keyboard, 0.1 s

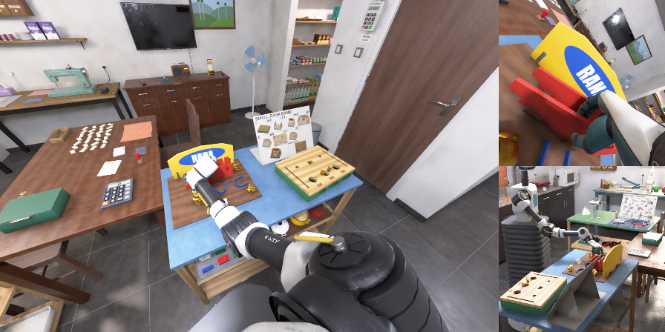R -193 613 633, 16 95 26, -46 -17 87, 32, tips 15 23 124, 23 70 125, 6 70 125, -10 40 66, -21 39 59. Base. Head -40 41. Camera 1497, 1 66 75, 100 -1 0

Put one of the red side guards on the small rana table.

> x8 thumb 0 3 0 index 0 -2 0 middle 0 -2 0
